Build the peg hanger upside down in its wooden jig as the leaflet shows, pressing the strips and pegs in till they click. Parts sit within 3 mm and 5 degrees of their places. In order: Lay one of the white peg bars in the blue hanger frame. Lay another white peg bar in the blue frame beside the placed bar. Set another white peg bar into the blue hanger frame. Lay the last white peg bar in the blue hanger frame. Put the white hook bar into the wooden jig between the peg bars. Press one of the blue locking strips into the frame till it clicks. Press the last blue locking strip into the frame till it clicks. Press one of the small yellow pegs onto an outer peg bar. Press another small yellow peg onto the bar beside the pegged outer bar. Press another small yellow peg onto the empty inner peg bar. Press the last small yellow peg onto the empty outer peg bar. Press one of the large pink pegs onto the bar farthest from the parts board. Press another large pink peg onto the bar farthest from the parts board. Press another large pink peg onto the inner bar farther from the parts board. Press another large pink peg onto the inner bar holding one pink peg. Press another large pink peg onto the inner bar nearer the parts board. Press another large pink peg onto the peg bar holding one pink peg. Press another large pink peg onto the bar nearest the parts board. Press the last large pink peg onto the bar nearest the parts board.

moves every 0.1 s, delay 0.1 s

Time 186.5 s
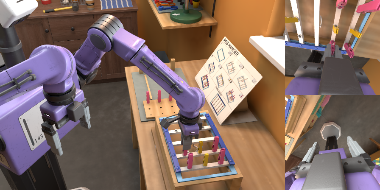C537 R451628371500600500450500413094e384590325 L535690420501600500515500401013e469589445

L500517500
L500519500
L501520500
hold
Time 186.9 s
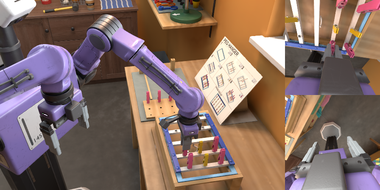C537 R451628371501600500450500413094e384590325 L534691420501600500515500401013e470590445

L501518500
L501511500
L501504500
L501502500
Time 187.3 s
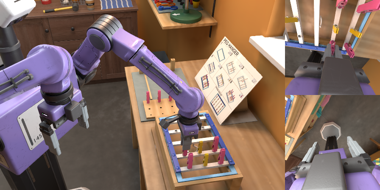C537 R451628371501600500450500413094e384590325 L534691420501600500515500401013e470590445

hold
hold
hold
hold
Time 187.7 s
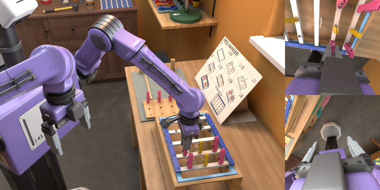C537 R452628371500600500450500413094e384590325 L535691420500600500515500401013e469589445

L501500500
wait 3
L500500500500500500515
hold
hold
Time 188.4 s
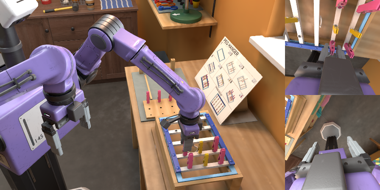C537 R452628371500600500450500413094e384590325 L535691420500600500515500401028e469589445

L500496500
L499490501
L499478503
L499466508
L499462521
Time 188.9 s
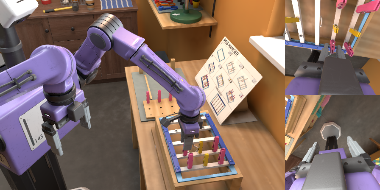C537 R452628371500600500450500413094e384590325 L535687420500600500515500401028e467587447

L498465537
L496476553
L495487564
L495497570
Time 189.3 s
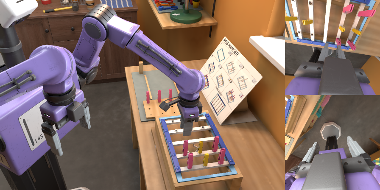C537 R452628371500600500450500413094e384590325 L534677429500600500515500401028e464582452

L495503572
L495508572
L495511572
L495513572
